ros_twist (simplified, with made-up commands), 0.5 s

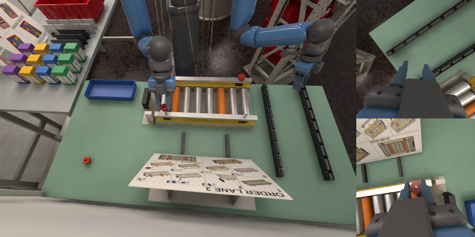R 437 -157 159, 46 -9 -88, -19 -98 0, 29. L 396 437 128, 25 18 -95, 57 -82 0, 41. Base. Camera 777 -103 730, -44 0 -90, 12 99 -6

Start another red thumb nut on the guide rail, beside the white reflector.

right_twist: {linear: {x: 0.000, y: 0.001, z: -0.003}, angular: {x: 0.00, y: 0.00, z: 0.00}}
right_gripper: {position: 0.019}
left_twist: {linear: {x: 0.000, y: 0.000, z: 0.000}, angular: {x: 0.00, y: 0.00, z: 0.00}}
left_gripper: {position: 0.041}
cmd_vel: {linear: {x: 0.000, y: 0.000}, angular: {z: 0.000}}
